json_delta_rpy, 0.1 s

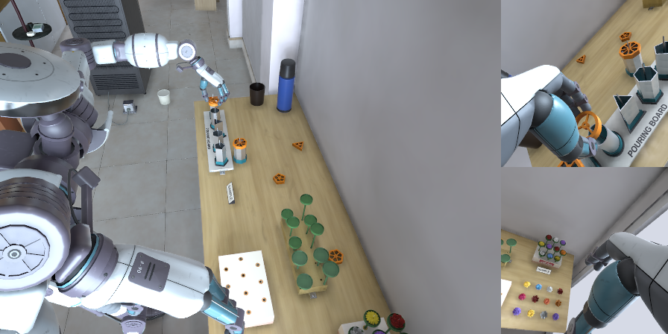R 406 -499 1447, 0 0 -100, 96 -27 0, 119, tips 21 -14 152, 30 130 154, 6 130 155. L 499 637 1016, -1 0 -100, -91 40 1, 45, tips 21 -23 153, 34 -88 155, 9 -89 154. Base. Camera 473 -688 1931, 10 68 -72, 99 -15 0

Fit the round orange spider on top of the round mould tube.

{"left": {"position": {"x": -0.2, "y": 0.0, "z": -2.8}, "grip": 0.26}}
